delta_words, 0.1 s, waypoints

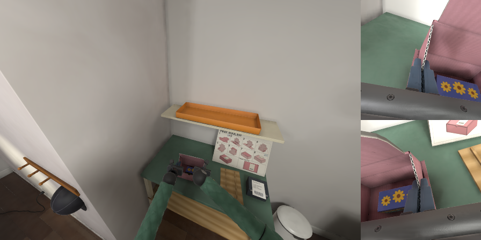R 170 783 620, 27 59 76, 94 2 -34, 2. L -11 793 680, 28 32 90, 96 -2 -29, 2. Base. Camera 910, 0 50 86, 100 0 0

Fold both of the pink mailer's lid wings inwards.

R left 2 down 7 near 4 tipaway 3 tipright 1 close 2 L down 5 near 3 tipaway 3 tipright 1 close 2 B500500500
